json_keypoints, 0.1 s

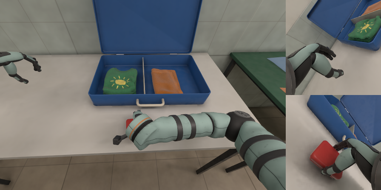R 444 0 29, 5 0 -100, 100 3 5, 68, tips 13 1 105, 18 82 106, 4 81 106. L 560 370 220, 17 -3 -98, -93 33 -17, 44, tips 12 -11 104, 18 -67 105, 3 -68 105. Base. Head -3 36. Camera 192 -3 508, 66 -4 -75, -5 -100 1
{"right": {"points": [437.2, 0.1, 149.3, 399.7, -1.8, 27.1, 487.6, 0.9, 31.9], "thumb": [12.7, 1.2, 104.6], "index": [18.0, 82.4, 106.3], "middle": [3.8, 81.4, 105.6]}, "left": {"points": [539.3, 373.0, 338.5, 530.2, 380.3, 214.8, 589.5, 358.9, 225.8], "thumb": [12.3, -10.8, 104.3], "index": [18.0, -67.3, 105.2], "middle": [3.1, -67.5, 105.2]}, "base": [0.0, 0.0, 0.000], "head": [-0.052, 0.627]}

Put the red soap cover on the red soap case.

{"right": {"points": [437.3, -0.1, 148.8, 407.3, -1.7, 27.0, 480.0, 0.5, 30.9], "thumb": [12.2, 8.7, 105.1], "index": [18.0, 78.4, 106.8], "middle": [3.8, 79.4, 105.6]}, "left": {"points": [539.3, 373.0, 338.4, 530.1, 380.3, 214.7, 589.6, 358.9, 225.7], "thumb": [12.4, -10.6, 104.3], "index": [17.9, -67.5, 105.2], "middle": [3.1, -67.6, 105.2]}, "base": [0.1, -0.2, 0.000]}
